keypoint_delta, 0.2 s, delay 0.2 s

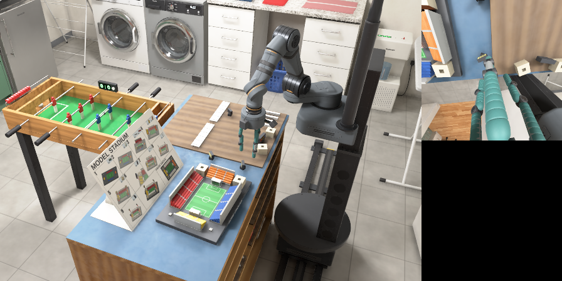R 179 1075 1381, 0 100 0, -31 0 95, 63. Base. Camera 1173, 0 60 80, 100 -1 0

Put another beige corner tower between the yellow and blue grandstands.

R539502581539500525465500476
